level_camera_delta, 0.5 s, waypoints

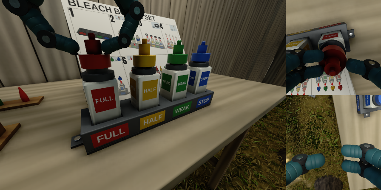R 260 -108 170, -1 100 1, -34 -1 94, 20, tips 0 -19 129, 12 18 131, -12 18 131. L -67 7 149, 1 100 -2, -97 0 -23, 28, tips 0 25 129, 12 -20 131, -12 -20 130. Base. Head 0 25. Camera 146, 0 42 91, 100 0 0

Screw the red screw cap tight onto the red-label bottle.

R500500500t500500500i500500500m500500500 L498495502500436501498t500497500i500500500m500499500
